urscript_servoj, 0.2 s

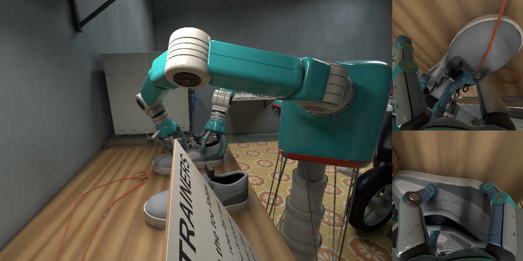R joints 92 8 -82 86 80 -58 -73, 370 172 54, 9 39 -92, -99 16 -3, 91, tips 0 -57 123, 59 0 123, 0 48 123, -54 0 123. L joints 96 58 -108 83 -44 73 66, 466 251 79, -31 -28 -91, 71 57 -42, 0, tips 0 3 113, 93 0 111, 0 -4 113, -92 0 112. Torso joints 457. Base. Camera 100 817 364, 43 -85 -30, -89 -45 -3
servoj([1.6052, 0.1369, -1.4377, 1.4950, 1.3965, -1.0149, -1.2683]) # right
rq_move(70) # right
set_thumb([0.000, -0.057, 0.123]) # right
set_index([0.059, 0.000, 0.123]) # right
set_middle([0.000, 0.048, 0.123]) # right
set_ring([-0.054, 0.000, 0.123]) # right
servoj([1.6820, 1.0173, -1.8811, 1.4437, -0.7730, 1.2672, 1.1527]) # left
rq_move(255) # left
set_thumb([0.000, 0.003, 0.113]) # left
set_index([0.093, 0.000, 0.111]) # left
set_middle([0.000, -0.004, 0.113]) # left
set_ring([-0.092, 0.000, 0.112]) # left
set_torso([0.457])
set_base([0.000, 0.000, 0.0000])

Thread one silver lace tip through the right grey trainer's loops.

servoj([1.6008, 0.1370, -1.4359, 1.4903, 1.4027, -1.0131, -1.2729]) # right
rq_move(100) # right
set_thumb([0.000, -0.019, 0.117]) # right
set_index([0.012, -0.010, 0.114]) # right
set_middle([-0.001, 0.010, 0.112]) # right
set_ring([-0.005, -0.009, 0.109]) # right
servoj([1.6822, 1.0184, -1.8806, 1.4415, -0.7724, 1.2703, 1.1506]) # left
set_thumb([0.000, -0.010, 0.101]) # left
set_index([0.088, 0.000, 0.115]) # left
set_middle([0.000, 0.015, 0.097]) # left
set_ring([-0.086, 0.000, 0.116]) # left
set_base([0.000, 0.000, -0.0004])
